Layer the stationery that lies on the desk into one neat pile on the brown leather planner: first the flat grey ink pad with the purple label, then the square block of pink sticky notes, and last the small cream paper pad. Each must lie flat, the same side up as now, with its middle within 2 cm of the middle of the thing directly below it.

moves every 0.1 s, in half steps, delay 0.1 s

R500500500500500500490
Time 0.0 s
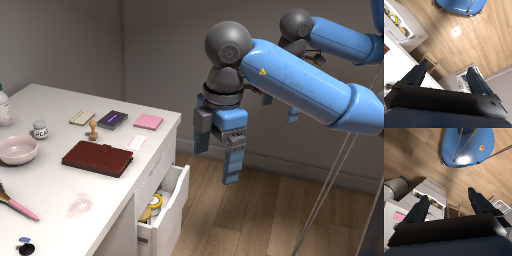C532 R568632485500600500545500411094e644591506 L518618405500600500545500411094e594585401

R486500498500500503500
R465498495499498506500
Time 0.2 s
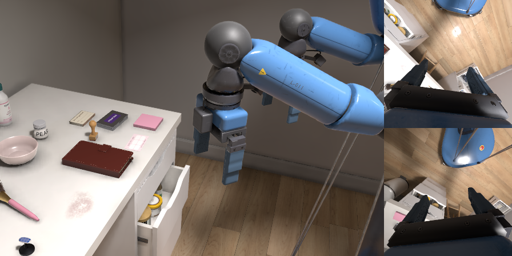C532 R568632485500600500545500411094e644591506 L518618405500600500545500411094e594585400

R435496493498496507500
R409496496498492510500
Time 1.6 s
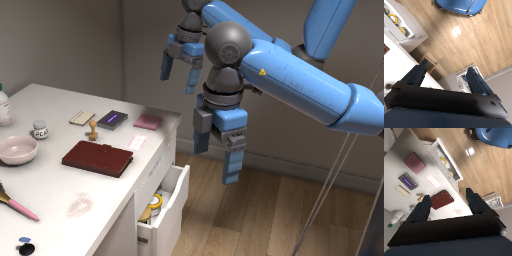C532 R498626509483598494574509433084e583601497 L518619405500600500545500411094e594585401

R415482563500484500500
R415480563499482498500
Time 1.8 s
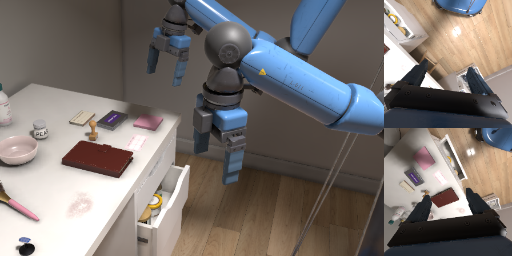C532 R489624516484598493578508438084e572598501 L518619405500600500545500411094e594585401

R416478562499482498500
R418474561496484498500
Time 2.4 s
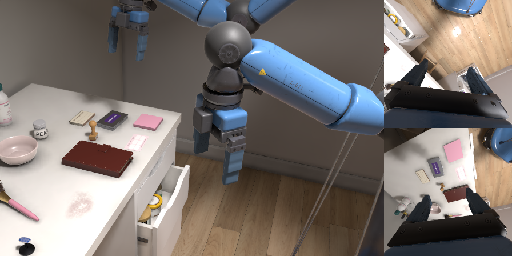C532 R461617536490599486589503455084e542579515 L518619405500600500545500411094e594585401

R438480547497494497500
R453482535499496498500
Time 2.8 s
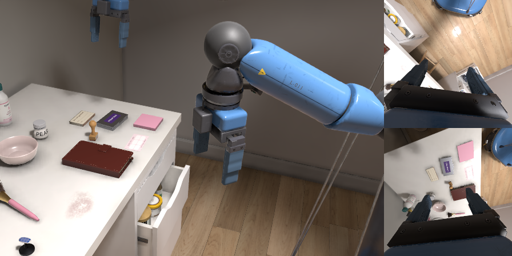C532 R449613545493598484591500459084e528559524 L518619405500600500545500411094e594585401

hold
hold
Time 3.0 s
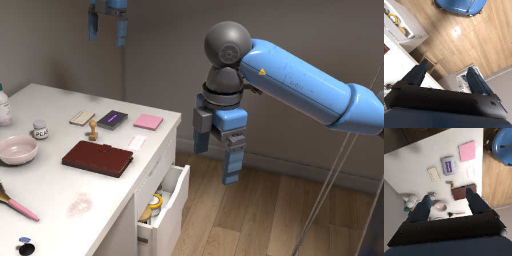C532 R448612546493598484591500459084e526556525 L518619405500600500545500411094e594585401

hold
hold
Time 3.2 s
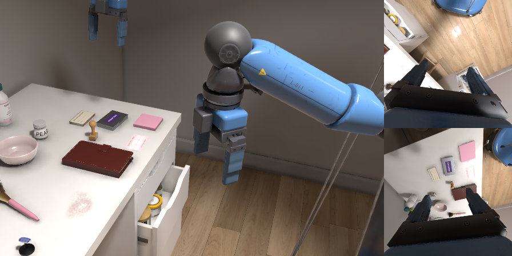C532 R448612546492598484591501459084e526556525 L518619405500600500545500411094e594585401

R500504500 L500504500
R500512500e497508500 L500512500e500512500
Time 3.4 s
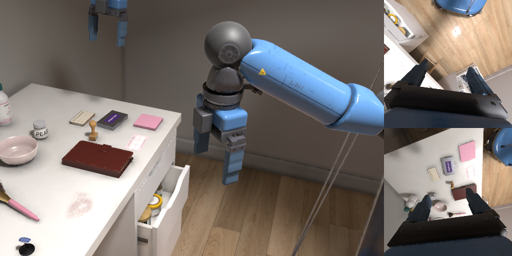C532 R448613546492598484591501459084e526556524 L518619405500600500545500411094e594585400

R500522500e497520500 L503522500e500526500
R500530500e498532501 L503530500e500536500
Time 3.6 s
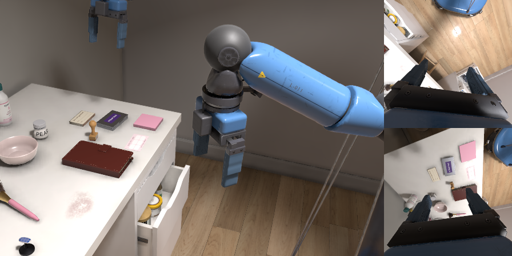C532 R448615546492598484591500459084e526557524 L518621405500600500545500411094e594586400

R500538500e498536501 L500538500e500538500
R500546500e498536501 L498546501e500540500
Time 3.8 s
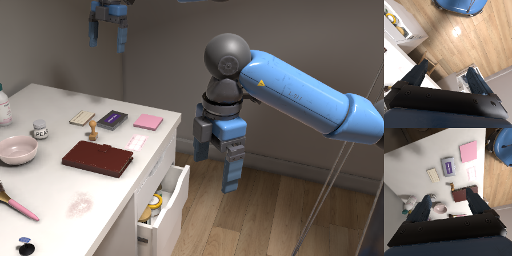C532 R448618546492598484591500459084e526560525 L518624405500600500545500411094e594590401

R500546500e498536501 L500546500e502540499
R500540500500500500500e498536501 L502540499e500540500
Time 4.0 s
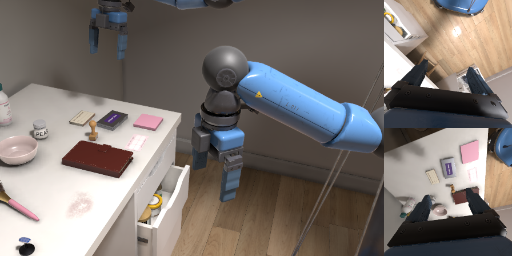C532 R448624546493598484591500459084e526564525 L518630405500600500545500411094e594594401

R502536499e500538500 L500536500e500540500
R502538499e500540500 L500538500e500540500
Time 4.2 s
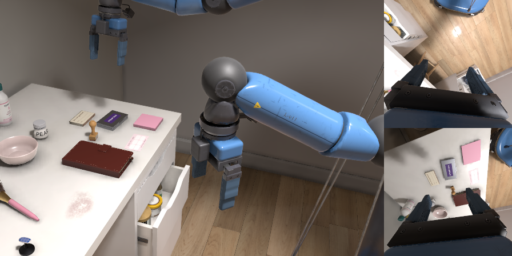C532 R448628546493598484591500459084e526568525 L518634405500600500545500411094e595598400

R502540499e500540500 L500540500e500540500
R500538500e500538500 L500538500e500540500
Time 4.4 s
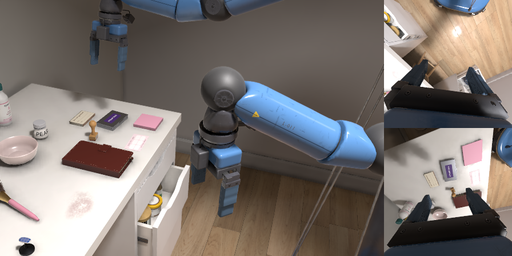C532 R448633546493598484591500459084e526573525 L518639405500600500545500411094e594603401

R500536500e500538500 L500536500e500540500
R500538500e500538500 L500538500e500540500
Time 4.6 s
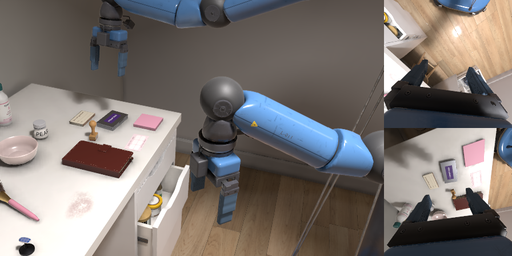C532 R448637546493598484591500459084e526577525 L518643405500600500545500411094e594607400

R500538500e500540500 L502538499e500540500
R500540500e500540500 L502540499e500542500
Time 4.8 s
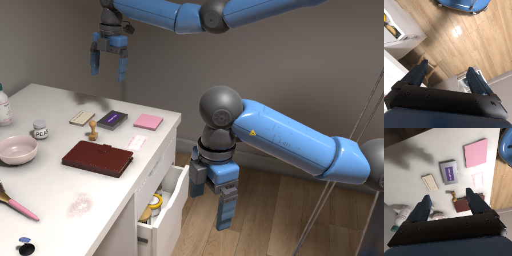C532 R448641546493598484591500459084e526581525 L518647405500600500545500411094e594611400

R501538502e500540500 L500538500e500540500
R503536500e500540500 L500536500e500540500
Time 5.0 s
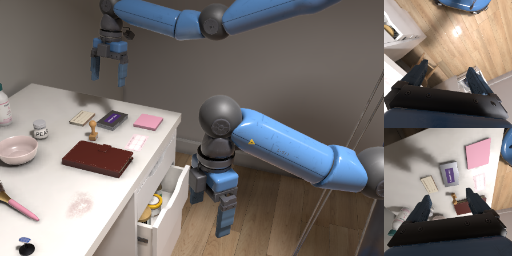C532 R448646546493598484591500459084e526586525 L518652405500600500545500411094e594616400

R502538499e500540500 L500538500e500540500
R500542500e500538500 L501540502e500540500
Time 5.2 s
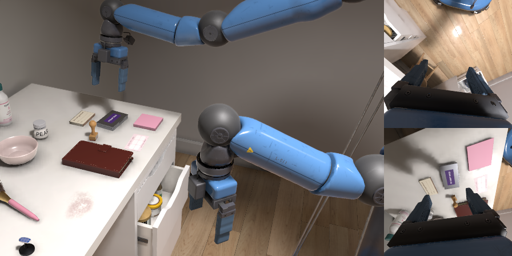C532 R448650546493598484591500459084e526590525 L518656405500600500545500411094e594620400

R500538500e498538501 L501538502e500540500
R500538500e500538500 L500540500e500540500
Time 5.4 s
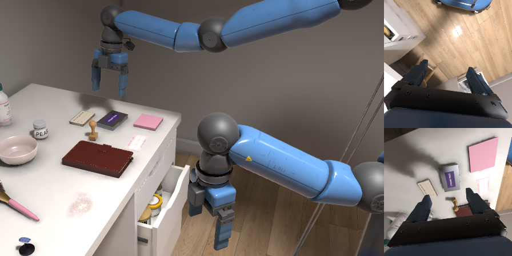C532 R448655546493598484591500459084e526595525 L518660405500600500545500411094e594625400

R500538500e500538500 L500538500e500540500
R500538500e500540500 L502538499e500540500
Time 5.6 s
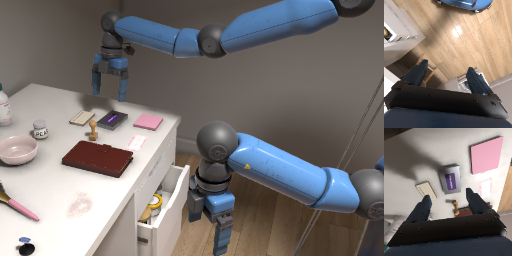C532 R448659546493598484591500459084e526599525 L518665405500600500545500411094e594629401

R500536500e500540500 L500536500e500540500
R502538499e500540500 L500540500e500540500
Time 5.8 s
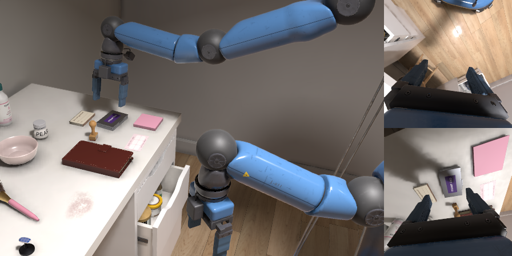C532 R448663546493598484591500459084e526603525 L518669405500600500545500411094e594633401

R502538499e500540500 L500538500e500540500
R500534500e500540500 L502534499e500540500
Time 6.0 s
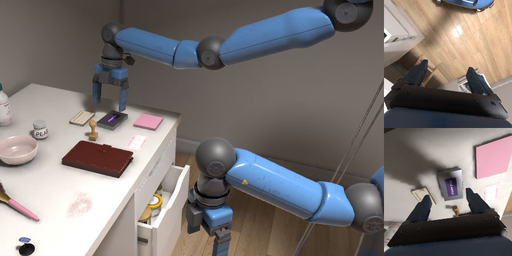C532 R448667546493598484591500459084e526608525 L518674405500600500545500411094e594638401

R500526500e500538500 L500526500e497538500
R501516502e500526500 L500516500e497524500
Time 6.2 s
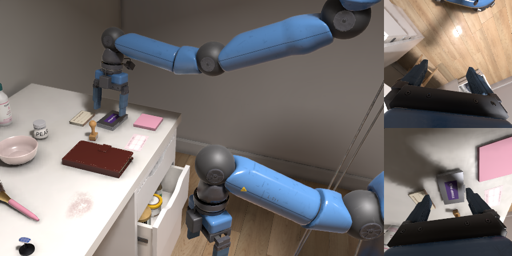C532 R448671546493598484591500459084e526612525 L518677405500600500545500411094e594642400

hold
hold
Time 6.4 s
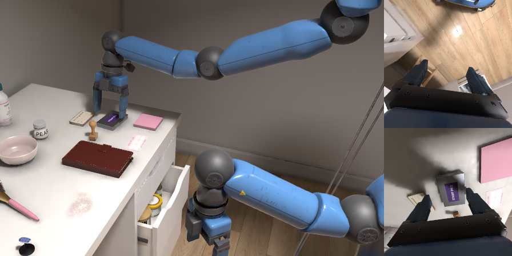C532 R448672546493598484591500459084e526616525 L518678405500600500545500411094e594645401

hold
hold
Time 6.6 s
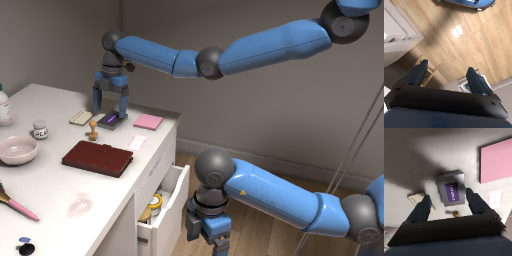C532 R448672546493598484591500459084e526615525 L518678405500600500545500411094e594645401

hold
R507500492
R514500486
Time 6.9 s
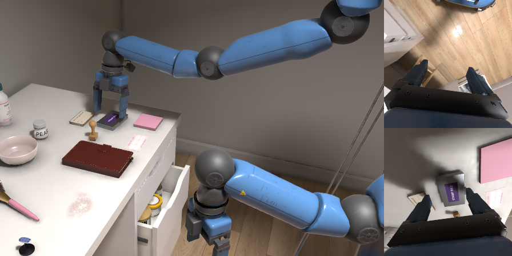C532 R448672546493598484591500459084e526615525 L518678405500600500545500411094e594645400

R513510487500502500500
R508522494
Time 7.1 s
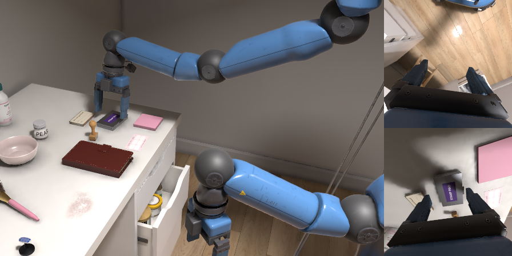C532 R449672545493598484591500459084e528619524 L518678405500600500545500411094e594645400

R503526497
R502522499
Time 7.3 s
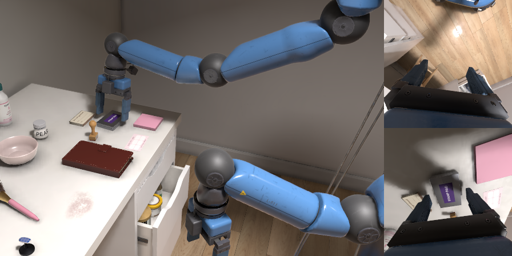C532 R450675544492598484591500458084e529620523 L518678405500600500545500411094e594645400

R500512500
hold
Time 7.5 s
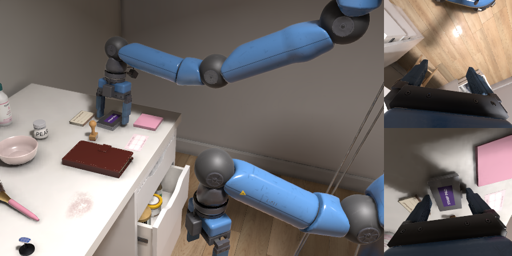C532 R450677544493598484591500458084e529621523 L518678405500600500545500411094e594645400

hold
hold
